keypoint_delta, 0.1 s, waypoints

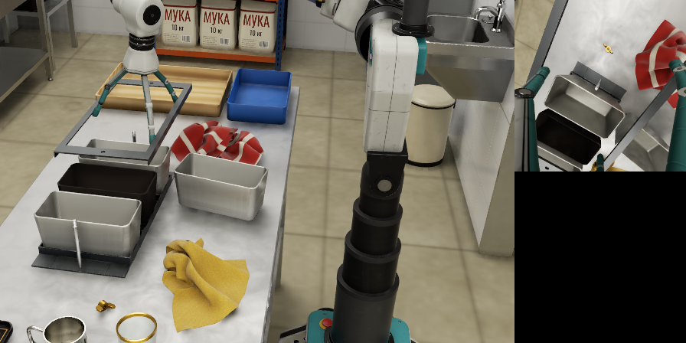R -271 775 1514, -9 100 1, 99 9 -14, 175, tips 0 -112 194, 116 67 179, -115 67 180. Base. Camera 926, 2 51 86, 100 -3 0

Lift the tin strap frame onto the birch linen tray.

R505500561503503504503499499t500469479i508518486m491518485 B500500500
